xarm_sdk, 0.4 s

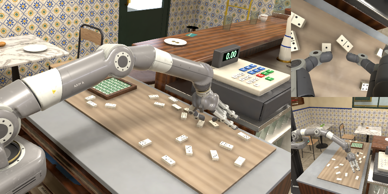R 891 -278 50, 42 -10 -90, 14 -98 17, 31, tips 0 -29 158, 30 117 164, 0 26 160, -30 121 160. Base. Camera -306 -677 738, 76 47 -44, 55 -83 7
arm.set_servo_cartesian([891.5, -278.0, 50.0, 169.2, -23.4, 12.4])
arm.set_gripper_position(176)
arm.move_thumb(0.0, -28.6, 157.7)
arm.move_index(30.3, 116.6, 163.9)
arm.move_middle(0.0, 26.2, 160.1)
arm.move_ring(-30.3, 121.2, 160.2)
base.move(0.0, 0.0, 0.0)

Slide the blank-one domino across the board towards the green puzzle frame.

arm.set_servo_cartesian([895.7, -274.1, 30.9, 169.2, -23.6, 12.6])
arm.set_gripper_position(175)
arm.move_thumb(0.0, -28.4, 158.3)
arm.move_index(30.3, 121.6, 159.3)
arm.move_middle(0.0, 26.2, 159.4)
arm.move_ring(-30.3, 124.6, 157.3)
base.move(-0.1, 0.0, 0.0)
